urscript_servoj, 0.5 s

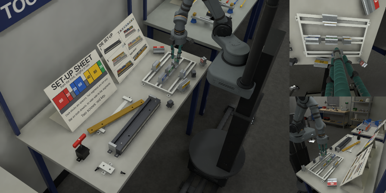R joints 33 -55 24 141 -6 18 -26, 420 2 1003, 1 -1 -100, 71 -70 1, 35. Torso joints 887. Base. Camera -219 1428 2295, 36 -58 -73, -85 -53 0
servoj([0.5750, -0.9521, 0.4137, 2.4579, -0.1129, 0.3083, -0.4589])
rq_move(184)
set_torso([0.887])
set_base([0.000, 0.000, 0.0000])

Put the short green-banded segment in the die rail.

servoj([0.3669, -1.1388, 0.5109, 2.2267, -0.1162, 0.4608, -0.6648])
rq_move(204)
set_torso([0.888])
set_base([0.000, 0.000, 0.0001])
